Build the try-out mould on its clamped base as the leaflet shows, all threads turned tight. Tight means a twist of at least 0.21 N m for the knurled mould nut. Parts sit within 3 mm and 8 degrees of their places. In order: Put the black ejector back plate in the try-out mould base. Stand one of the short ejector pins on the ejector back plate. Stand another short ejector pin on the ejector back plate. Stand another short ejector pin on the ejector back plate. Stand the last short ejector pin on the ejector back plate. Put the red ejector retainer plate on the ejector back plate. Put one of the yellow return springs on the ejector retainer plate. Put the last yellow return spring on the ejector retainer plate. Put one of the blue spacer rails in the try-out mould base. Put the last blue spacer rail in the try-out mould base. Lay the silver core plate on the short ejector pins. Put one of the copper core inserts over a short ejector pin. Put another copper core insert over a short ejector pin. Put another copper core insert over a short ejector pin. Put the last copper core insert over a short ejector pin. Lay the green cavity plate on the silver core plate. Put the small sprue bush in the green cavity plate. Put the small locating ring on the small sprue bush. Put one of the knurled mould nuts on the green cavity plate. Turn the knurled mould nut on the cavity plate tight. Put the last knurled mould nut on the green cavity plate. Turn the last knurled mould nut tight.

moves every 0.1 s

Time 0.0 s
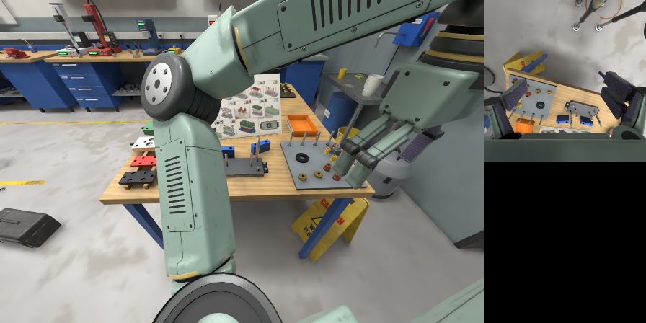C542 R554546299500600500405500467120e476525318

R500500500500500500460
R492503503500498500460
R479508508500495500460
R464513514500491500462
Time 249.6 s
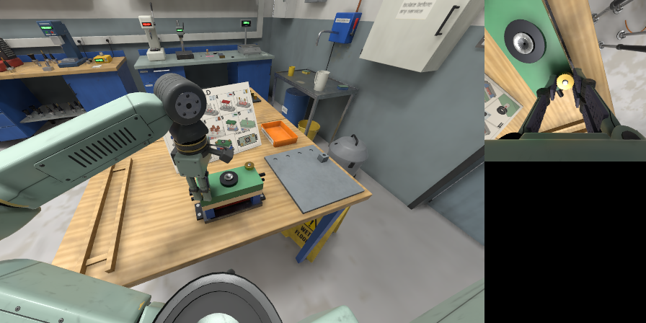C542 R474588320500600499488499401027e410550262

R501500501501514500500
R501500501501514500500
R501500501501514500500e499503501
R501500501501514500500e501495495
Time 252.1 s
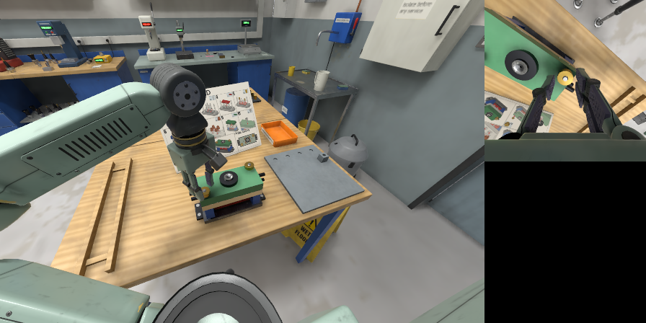C542 R474582320500600500441500419037e411546261

R508463500500500499533
R524470500
R536483499e516474518
R537492499e516477517
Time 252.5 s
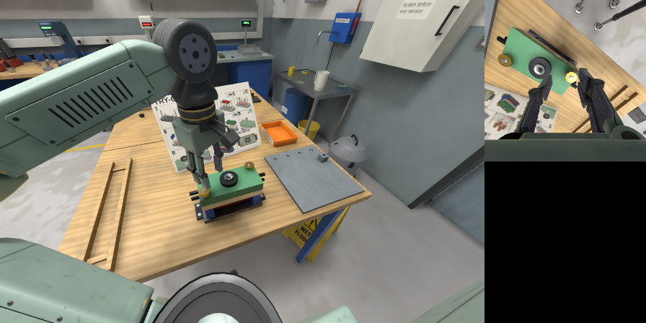C542 R483570320500600500441501419050e416537266

R527498499e512485513
R514500500
hold
hold
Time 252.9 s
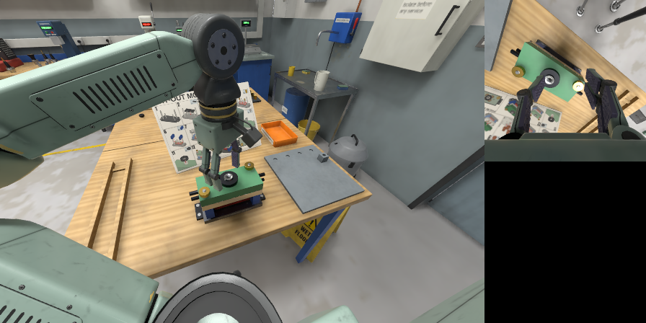C542 R490570320500600500441500419070e419533269

hold
hold
hold
hold
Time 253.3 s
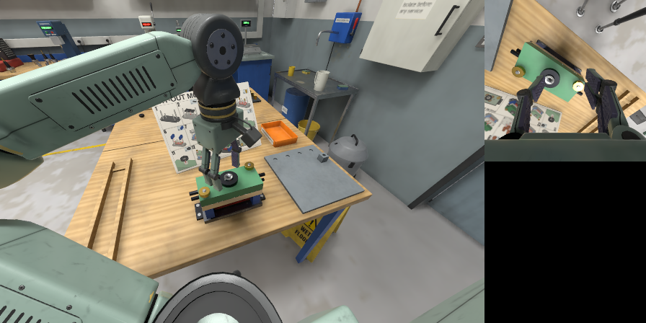C542 R490570320500600500441501419070e419534269

hold
hold
hold
hold
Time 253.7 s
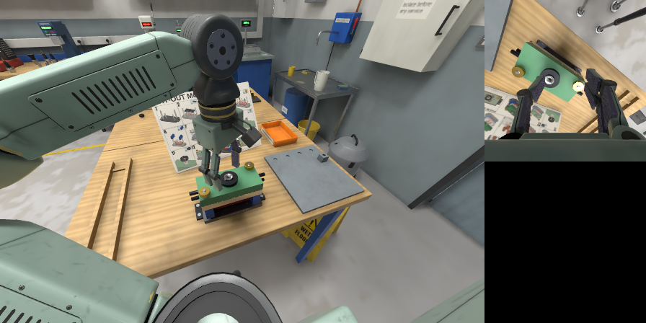C542 R490570320500600500441501419070e419534269

done
